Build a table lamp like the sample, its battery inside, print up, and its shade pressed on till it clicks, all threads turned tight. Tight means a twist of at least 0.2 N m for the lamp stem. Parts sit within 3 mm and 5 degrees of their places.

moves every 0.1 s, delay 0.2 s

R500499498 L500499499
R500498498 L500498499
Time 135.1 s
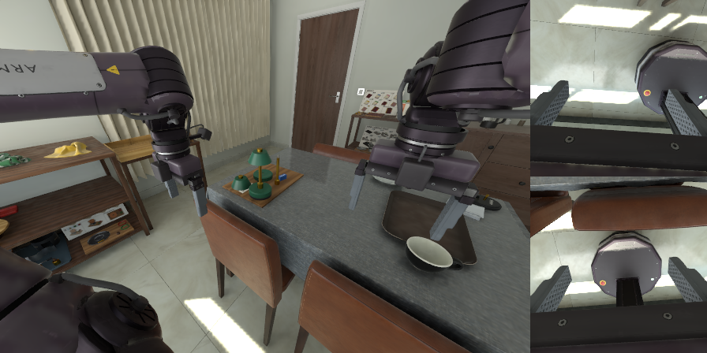C529 R551554308500600500581500441110e551488220 L449567336500600500581500441110e408501273 E537529

R500496499e500497502 L500495498e500496501
R500492499e500493502 L500492498e500492501
R500488498e500489502 L500488498e500488502
R501485498e500486502 L500485499e500485502
R501482499e500482502 L501481499e500482502
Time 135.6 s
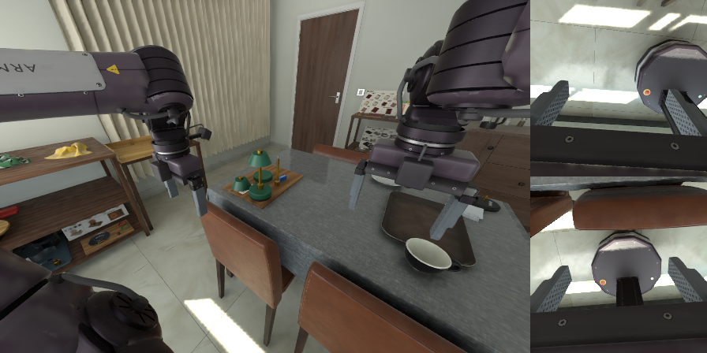C529 R551554308500600500581500441110e550489220 L449567336500600500581500441110e408502272 E537529

R500479499e500480502 L501478498e501479501
R500475498e499479501 L500475498e502477500
R500473498e498479501 L500473499e503477500
R500476498e499480502 L500475499e502478501
R500479499e500480502 L500479499e501479502
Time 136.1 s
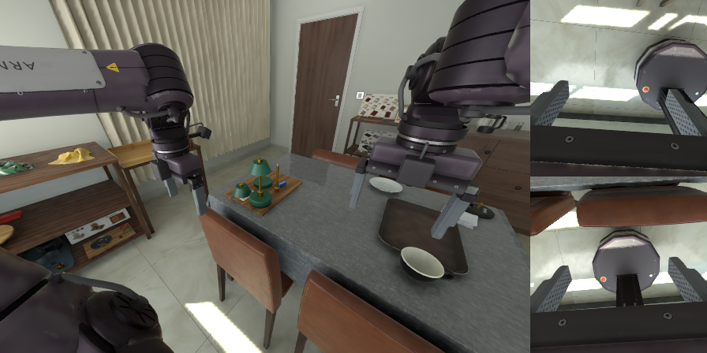C529 R551552308500600500580500441110e550488220 L449566336500600500581500441110e408500272 E537529

R500479499e500480502 L500479499e501479501
R500480498e500480502 L501480498e500480502
R500480498e500480502 L501479498e500480502
R500479498e500480502 L500478498e501479501
R501479498e500480502 L500479498e500479501
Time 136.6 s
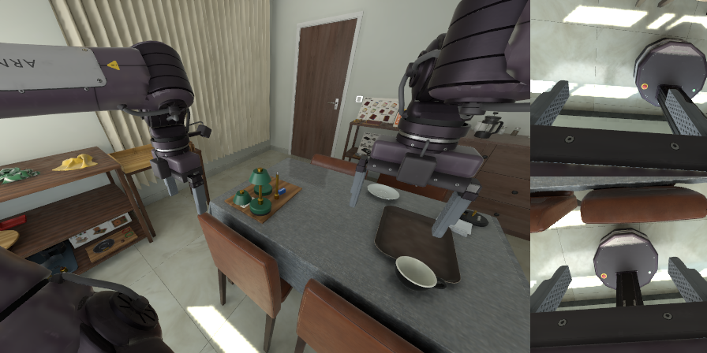C529 R551552308500600500581500441110e550489220 L449566336500600500581500441110e409502272 E537529

R500478499e500480502 L500479499e500479502
R500478499e499480502 L500477499e501479502
R500479498e500480502 L500478498e501479502
R501480498e501480502 L500480498e500480502
R500479498e500480502 L500479498e501479501
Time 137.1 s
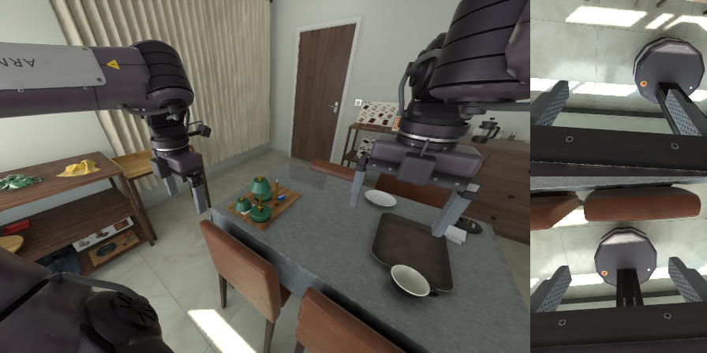C529 R551552308500600500581500441110e550488220 L449566336500600500581500441110e409500272 E537529

R500479498e500480502 L501478499e501479501
R500479498e500480502 L501479499e500480502
R501479498e500480502 L500479498e500480502
R500479499e500480502 L500479498e500480501
R500478498e500480502 L500478498e501479501
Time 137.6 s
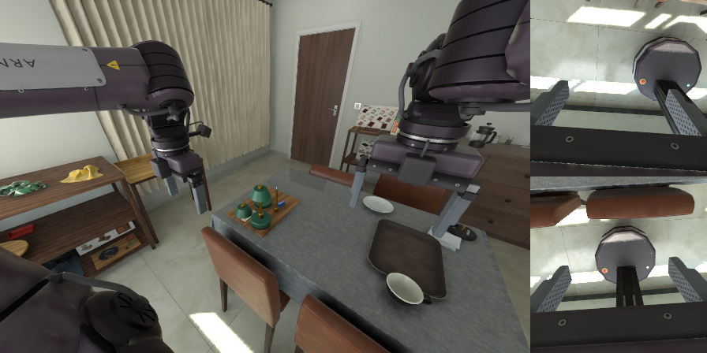C529 R551552308500600500581500441110e550488220 L449566336500600500581500441110e409500272 E537529

R500478498e499480502 L500478498e501479501
R500480498e500480502 L500479498e501480502
R501480498e500481502 L500480499e500480502
R501479498e500481502 L500479499e501480502
R500479499e500481502 L501479498e501480502
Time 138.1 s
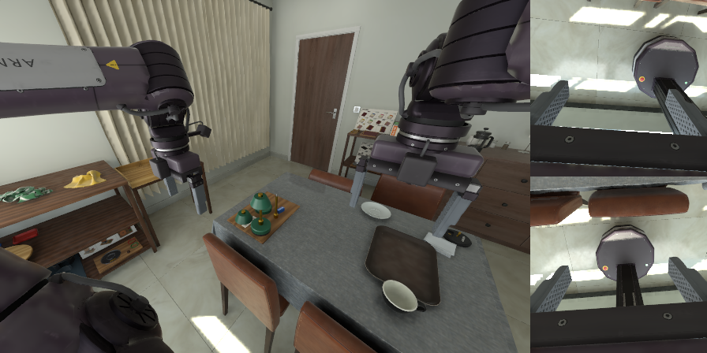C529 R551552308500600500581500441110e550488220 L449566336500600500581500441110e409500272 E537529

R500480498e500481502 L501480498e500480502
R500480498e500481502 L500480498e500480502
R500480498e500481502 L500479498e501480501
R500480498e500481502 L500479498e501480501
R500480498e500481502 L500480498e501480502
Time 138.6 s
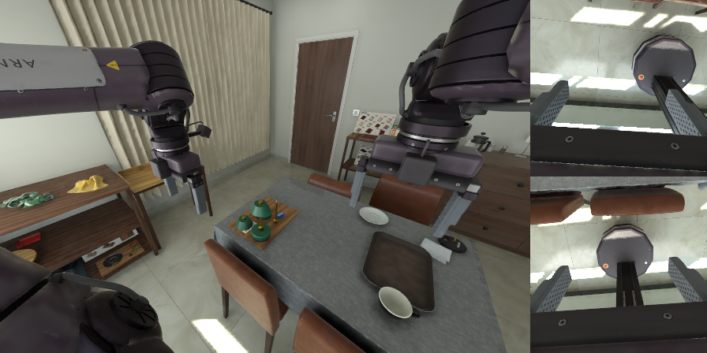C529 R551552308500600500581500441110e550488220 L449566336500600500581500441110e409500272 E537529

R500479498e500481502 L500479498e501480502
R501481498e500481503 L500480498e500480502
R501484498e502481503 L501483498e498481503
R500487498e503483503 L501487498e497484504
R500491498e501489503 L500491499e499490503
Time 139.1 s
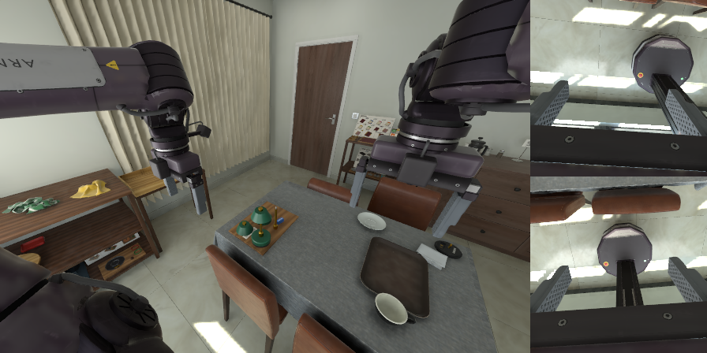C529 R551553308500600500581500441110e550488220 L449566336500600500581500441110e408501272 E537529

R500495498e500496502 L500495499e501495502
L500497498
hold
R501498498
hold
hold
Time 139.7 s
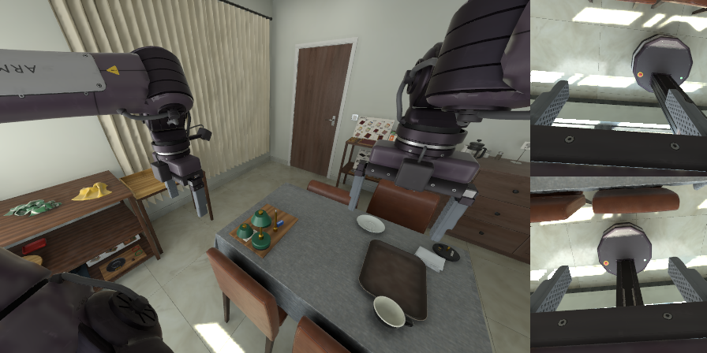C529 R551554308500600500581500441110e551488220 L449567336500600500581500441110e408501272 E537529

E494502
E475508
E444518
E411528
E383537
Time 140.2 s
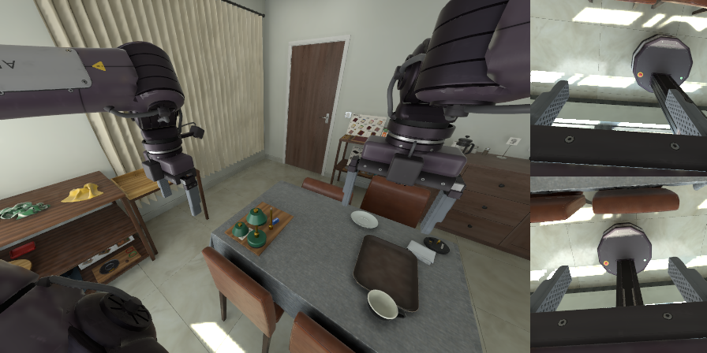C530 R546553311500600500584500445110e551488223 L443567333500600500584500445110e405501267 E533530

E365543
E359545
E366543
E386537
E415527
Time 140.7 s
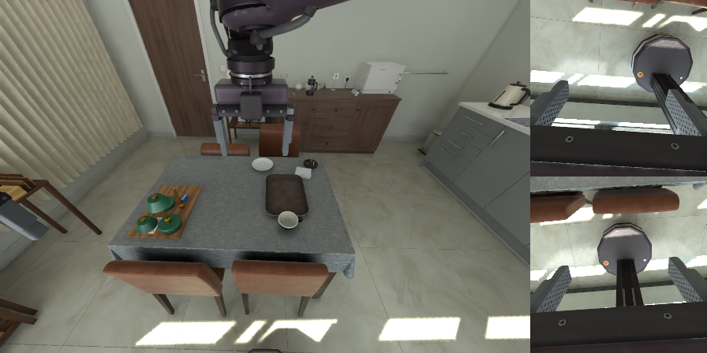C543 R477548324500600500599500515110e540482262 L386562272500600500599500515110e402496198 E491543

hold
hold
hold
hold
hold
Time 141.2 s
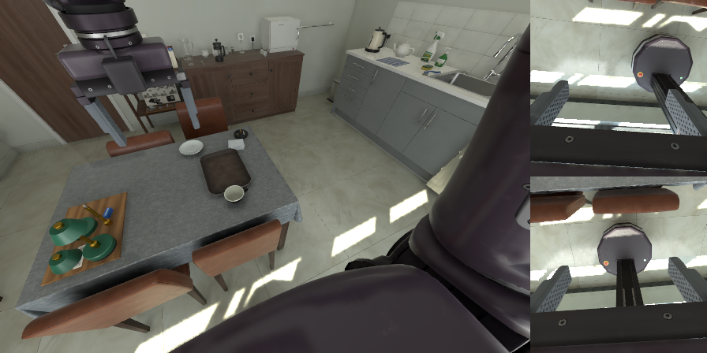C549 R450546316500600500590500543110e528481274 L378560239500600500590500543110e415494173 E474549

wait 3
B500498501
B499495504
B499491507
B499488509
B499484511
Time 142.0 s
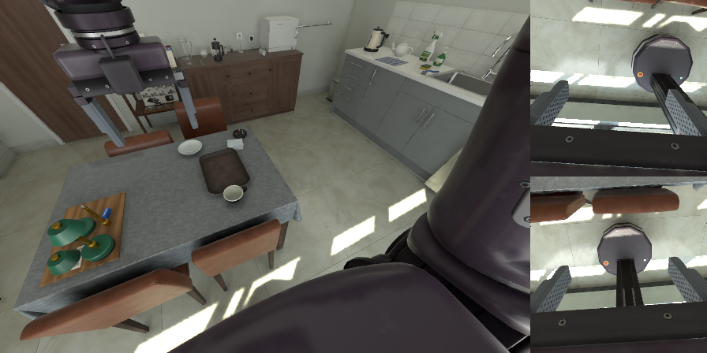C549 R450546316500600500590500544110e529480275 L378560239500600500590500544110e417494172 E474549

B498481514
B497478516
B497475518
B498471521
B498468524
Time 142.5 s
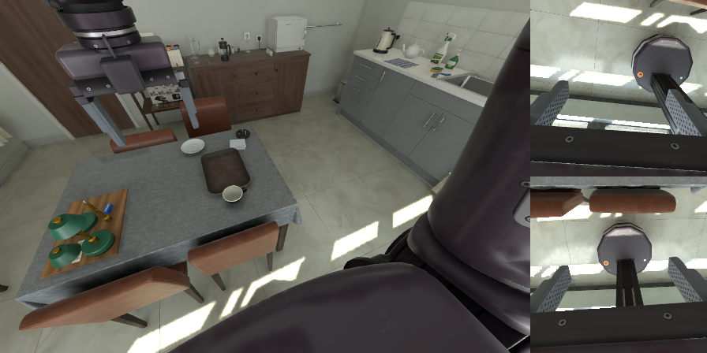C549 R451546316500600500590500543110e529480275 L378560239500600500590500544110e417494172 E474549

B497466526
B496463528
B496459530
B496456532
B496454534
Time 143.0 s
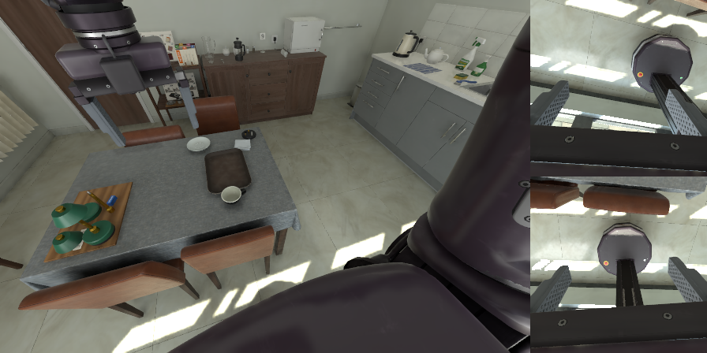C549 R450546316500600500590500543110e529480274 L378560239500600500590500544110e415494172 E474549

B496451536
B496448538
B496446539
B496444541
B496442543
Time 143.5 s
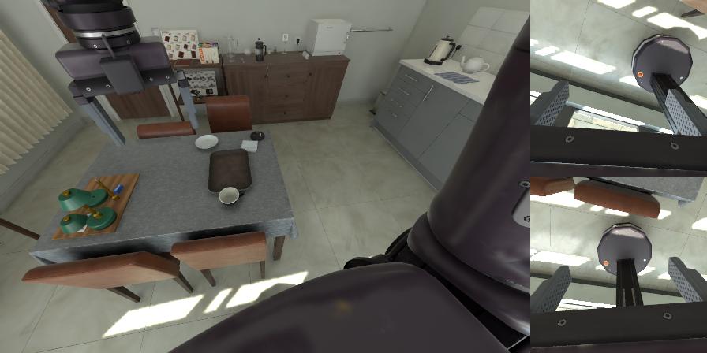C549 R450546316500600500590500543110e530481276 L378560239500600500590500544110e419494173 E474549

B496440545
B495438546
B495436547
B495434549
B496432550
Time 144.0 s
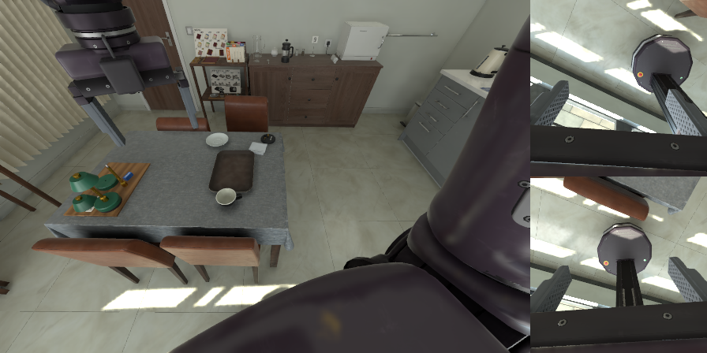C549 R450546316500600500590500544110e528481275 L378560239500600500590500544110e415494173 E474549

B496431551
B495430551
B495429552
B495428553
B495427554
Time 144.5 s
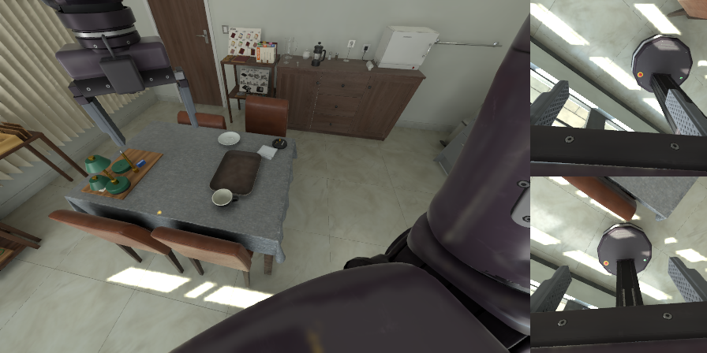C549 R450546316500600500590500543110e531481276 L378560239500600500590500544110e420494172 E474549

B495426554
B496426554
B496426555
B495426555
B495425555
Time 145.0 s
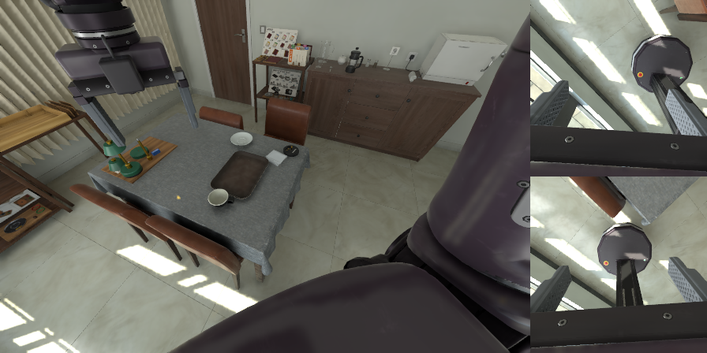C549 R450546316500600500590500544110e530481277 L378560239500600500590500544110e420494173 E474549

B495425555
B496426554
B495427554
B495427554
B495428553
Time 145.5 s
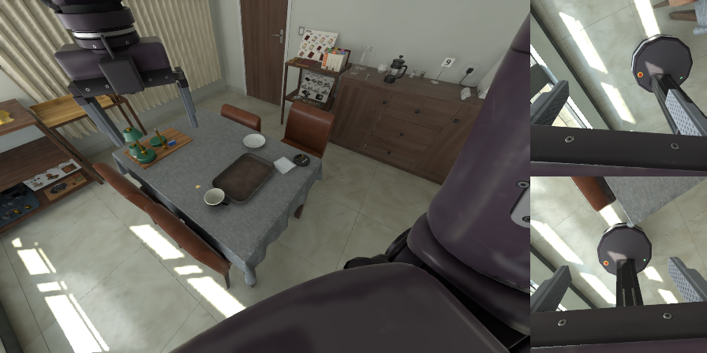C549 R450546316500600500590500544110e528481275 L378560239500600500590500544110e415494173 E474549

B496429552
B496431551
B495431551
B495432550
B496434549
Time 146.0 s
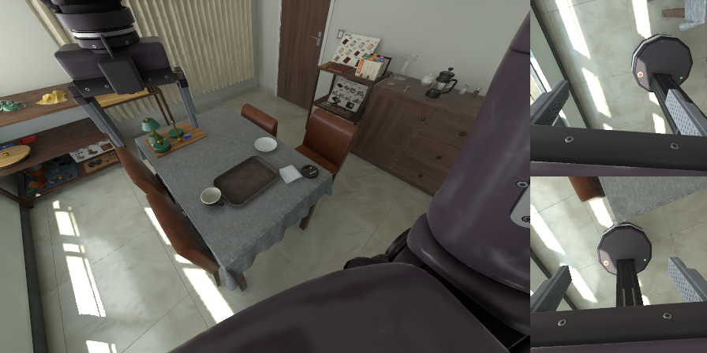C549 R450546316500600500590500544110e527481275 L378560239500600500590500544110e415494173 E474549

B496436547
B495438546
B495440545
B496442543
B496444541
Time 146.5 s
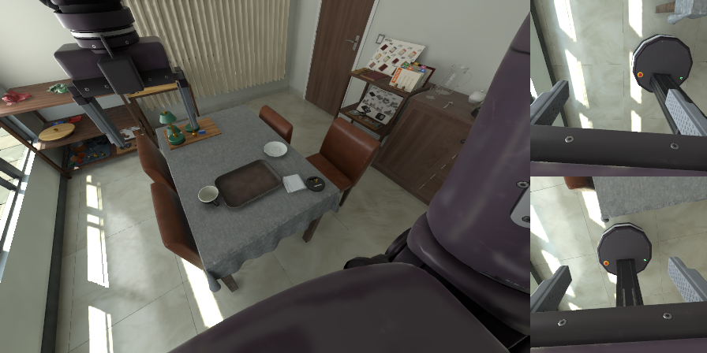C549 R450546316500600500590500544110e529481276 L378560239500600500590500544110e418494172 E474549

B496446539
B496449538
B496451536
B496454534
B496457532
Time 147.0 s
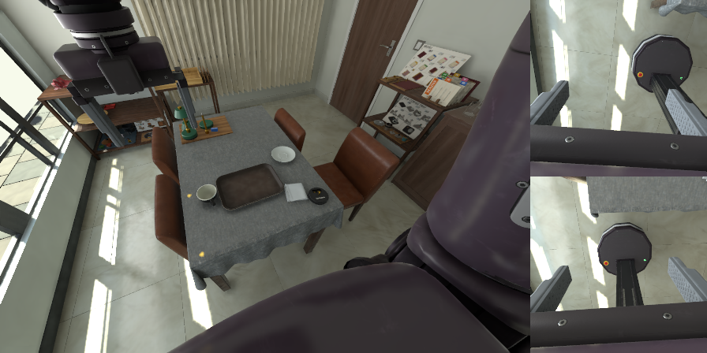C549 R450546316500600500590500544110e529481275 L378560239500600500590500544110e418494172 E474549

B496459530
B497462528
B497465526
B497469523
B497472521
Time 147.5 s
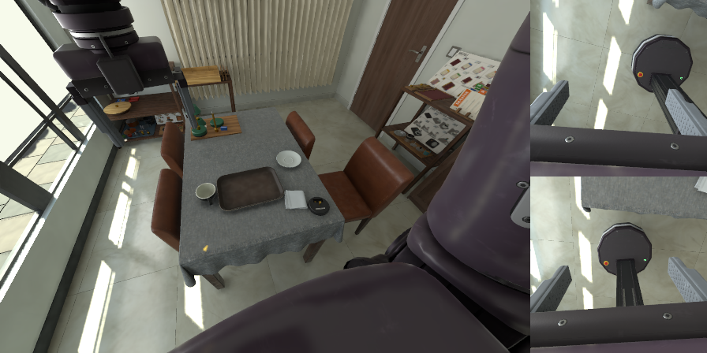C549 R450546316500600500590500544110e528481275 L378560239500600500590500544110e417494172 E474549

B498475519
B498478516
B498481513
B498485511
B499488509
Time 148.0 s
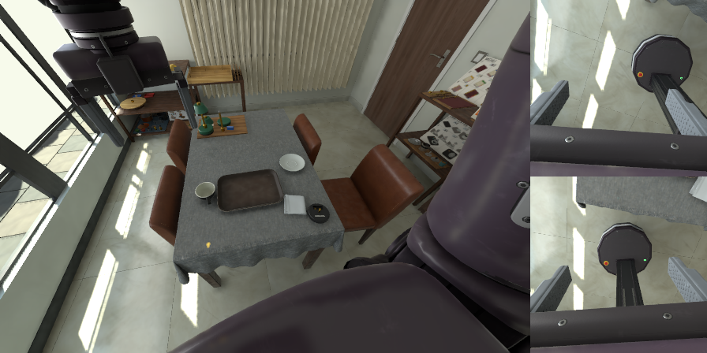C549 R450546316500600500590500544110e528481275 L378560239500600500590500544110e416494172 E474549

B499492507
B499495504
hold
hold
hold
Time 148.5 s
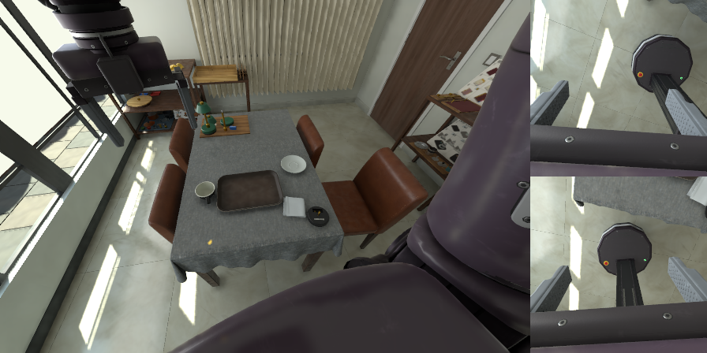C549 R450546316500600500590500544110e527481274 L378560239500600500590500544110e415494172 E474549

hold
hold
R504501500500501500460
R510509502500505500460
R517518505500511500460
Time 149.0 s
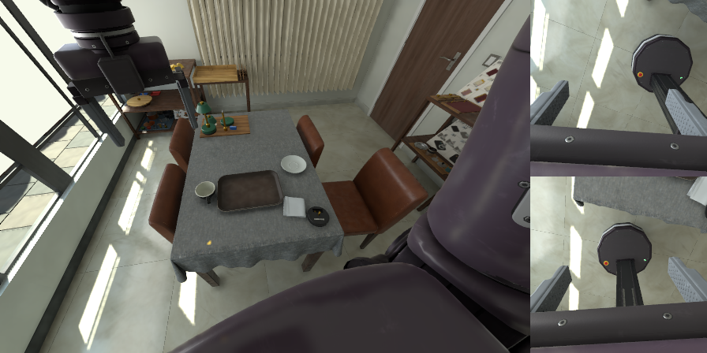C549 R450546316500600500590500543110e528480274 L378560239500600500590500544110e415494172 E474549

R525528508500517500500
R532536511500522500500
R535540512500524500460
R535540511500524500460e524511534
R534540511500524500464e526518543
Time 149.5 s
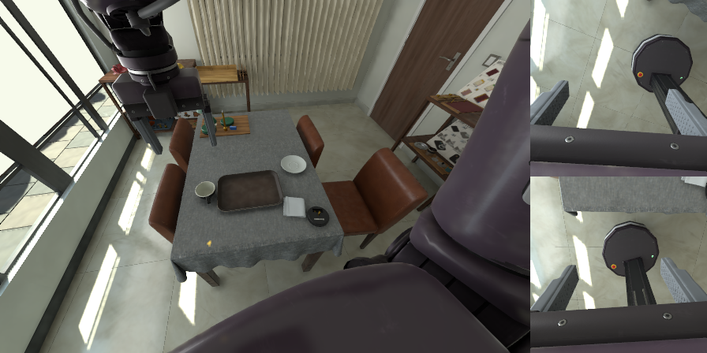C549 R460558319500600500598500520086e536481281 L378560239500600500590500544110e415494173 E474549

R534540512501523500500e527524546
R535540512501523500500e528529545
R535540511500524500500e528533541
R535540511500524500500e525530531
R534539511500524500500e524529525
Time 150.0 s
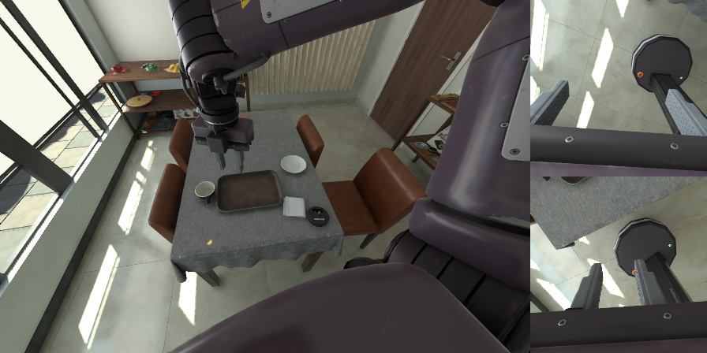C549 R478581326500600500597500475036e551491303 L378560239500600500590500544110e415494172 E474549

R534539511500524500500e524531522
R534540511500524500500e525535520
R534540511500523500500e525535516
R534540512501523500500e524533511
R535540512501524500500e525536509
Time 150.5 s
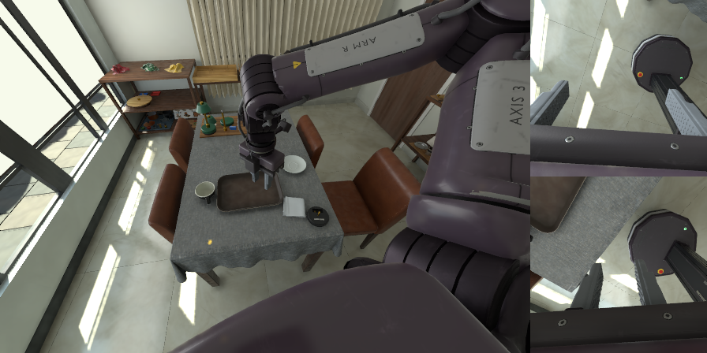C549 R496604333500600499575500434036e566509317 L378560238500600500590500544110e415494172 E474549

R534540511500524500500e524534506
R533540511500524500500e524532502
R533540511500524500500e522536500
R534539511501524500500e522537497
R534540512501524500500e523536494
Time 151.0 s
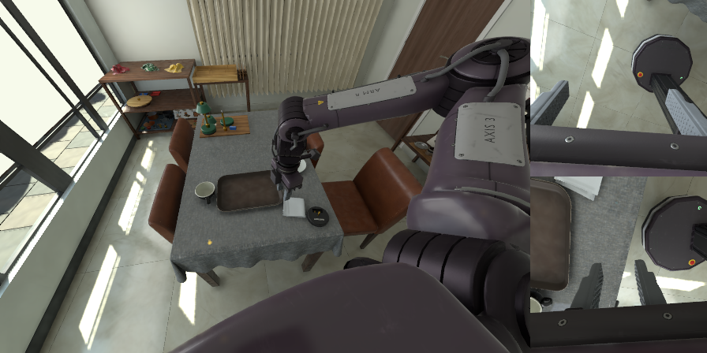C549 R516629340500600499534500406036e583532321 L378560238500600500590500544110e415494172 E474549

R533540512500523500500e519533493
R533540511500523500500e516528492
R533539511501524500500e513524492
R533539512501524500500e511520493
R533539512501524500500
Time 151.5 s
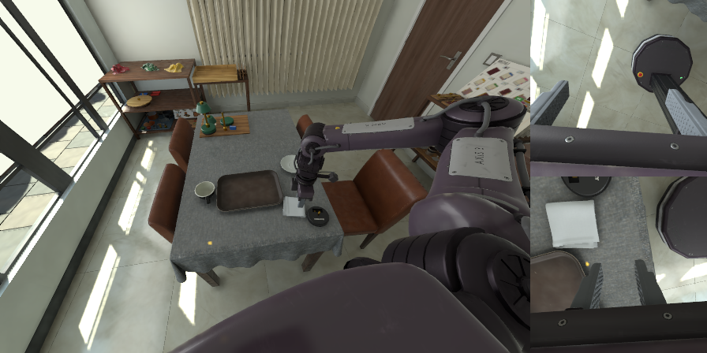C549 R534651347500600499489499401036e593549316 L378559238500600500590500544110e414493172 E474549

R533539511500524500500
R533540511500524500500
R532540511501523500500
R530536510501521500500
R527531509501519500500e496517501
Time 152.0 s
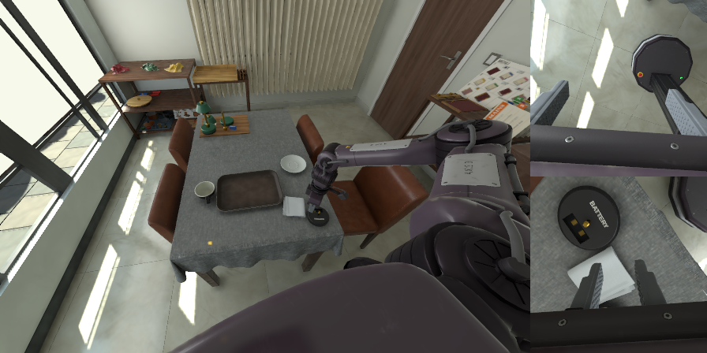C549 R551671353500600499449499414036e595555315 L378559238500600500590500544110e415493172 E474549

R520524507501515500500
R514516504500510500500
R506506502500505500500
hold
R499499499501500500500
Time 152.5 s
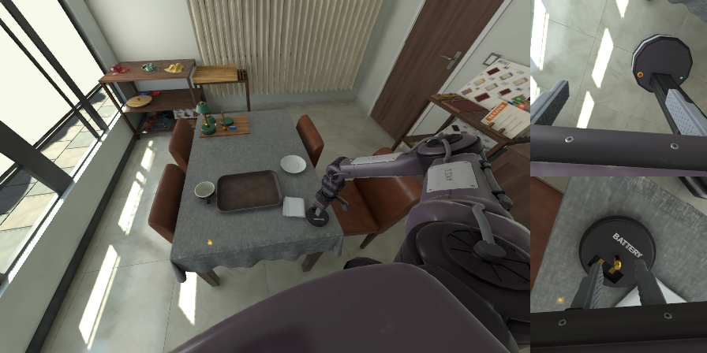C549 R564688358500600499424500435036e592563316 L378560238500600500590500544110e414494172 E474549

hold
hold
hold
hold
R500499498
R500498498
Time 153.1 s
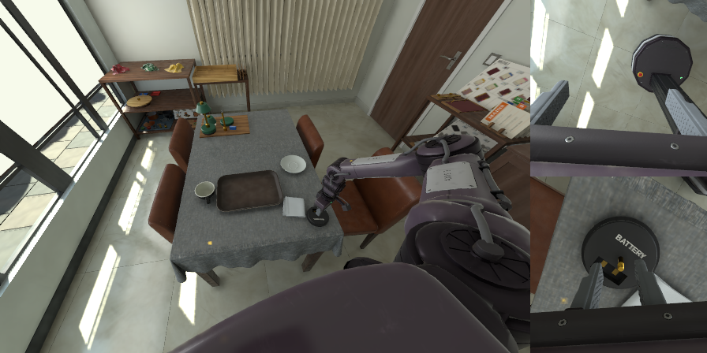C549 R564688358500600500424500436036e593563316 L378560238500600500590500544110e414494172 E474549

hold
hold
hold
R498505500
R496510501
R497513500
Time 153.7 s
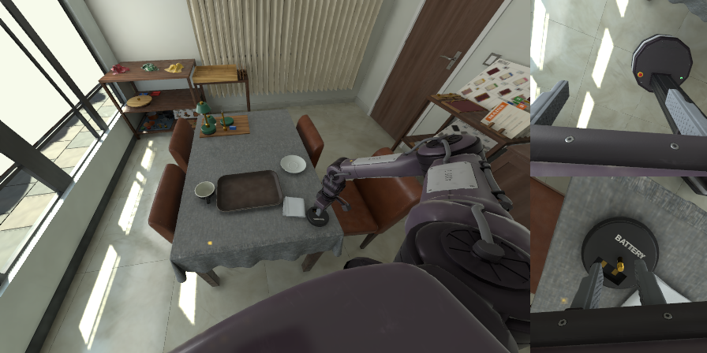C549 R564688358500600500424500436036e592564316 L378560238500600500590500544110e414494172 E474549

R499513500
R500512499
R500510499
R500506498
R500501499
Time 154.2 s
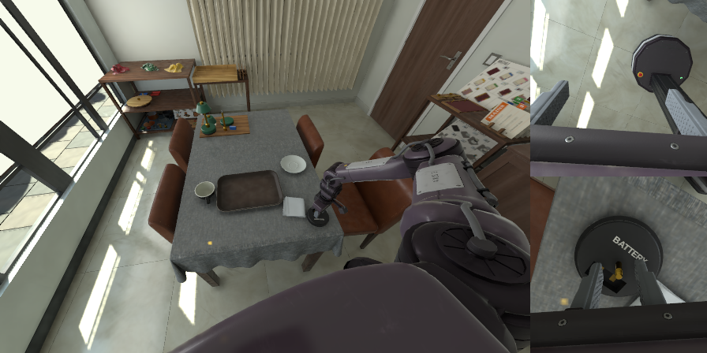C549 R563694359500600500424500436036e589567318 L378560238500600500590500544110e414494172 E474549

hold
hold
R500499499500500500464
hold
hold
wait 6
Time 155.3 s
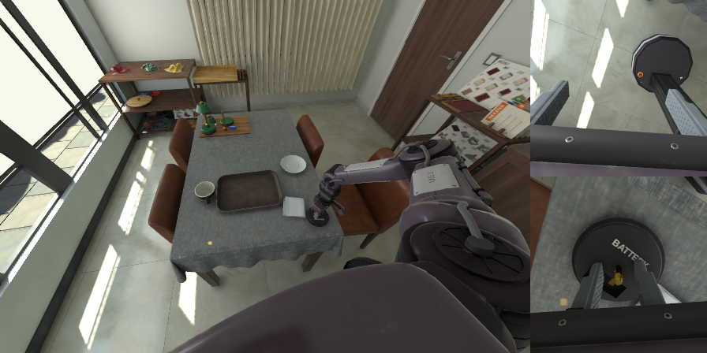C549 R563696358500600500424500436027e588568318 L378560238500600500590500544110e414494172 E474549

hold
R500493499
R500482499
R497467499
R493452496
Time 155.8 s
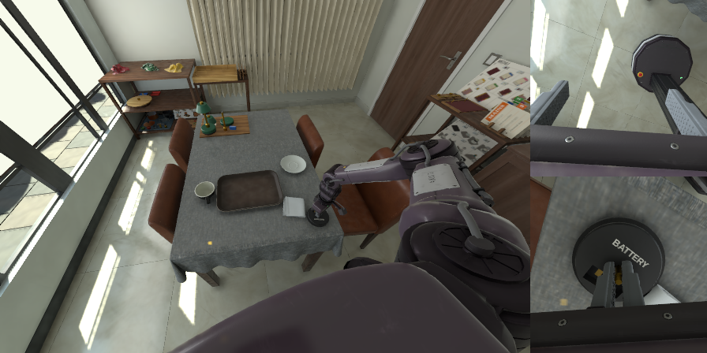C549 R563696358500600500424500435007e588568318 L378560238500600500590500544110e414494172 E474549

R485450491500495501500
R473456486500487501500
R463467481500482500500
R458476478500480500500
R455482476500479500500e487495512
